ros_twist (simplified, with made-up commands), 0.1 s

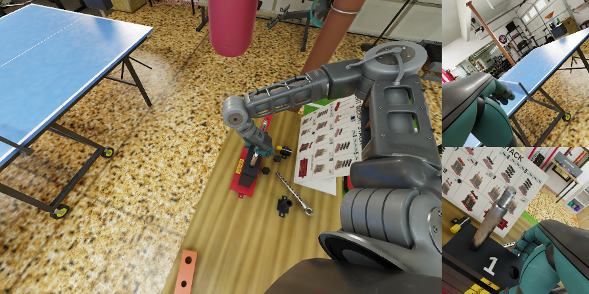R 325 -362 204, 1 2 -100, -90 -43 -2, 50, tips 16 14 124, 24 78 125, 7 78 125, -11 43 56. L 498 342 367, 39 -1 -92, -92 0 -39, 96, tips 15 12 123, 21 -106 124, 4 -106 125, -13 -107 122. Base. Head -45 60. Camera 207 -47 764, 35 -35 -87, -71 -71 0

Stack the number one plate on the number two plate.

right_twist: {linear: {x: -0.001, y: 0.000, z: -0.048}, angular: {x: -0.01, y: 0.04, z: -0.01}}
right_gripper: {position: 0.035}
right_thumb: {thumb_x: 0.000, thumb_y: 0.000, thumb_z: 0.000}
right_index: {index_x: 0.000, index_y: 0.000, index_z: 0.000}
right_middle: {middle_x: 0.000, middle_y: 0.000, middle_z: 0.000}
right_ring: {ring_x: 0.000, ring_y: 0.000, ring_z: 0.000}
left_twist: {linear: {x: 0.000, y: 0.000, z: 0.000}, angular: {x: 0.00, y: 0.00, z: 0.00}}
left_gripper: {position: 0.096}
left_thumb: {thumb_x: 0.000, thumb_y: 0.000, thumb_z: 0.000}
left_index: {index_x: 0.000, index_y: 0.000, index_z: 0.000}
left_middle: {middle_x: 0.000, middle_y: 0.000, middle_z: 0.000}
left_ring: {ring_x: 0.000, ring_y: 0.000, ring_z: 0.000}
cmd_vel: {linear: {x: 0.000, y: 0.000}, angular: {z: 0.00}}
head: {pan: 0.00, tilt: 0.00}
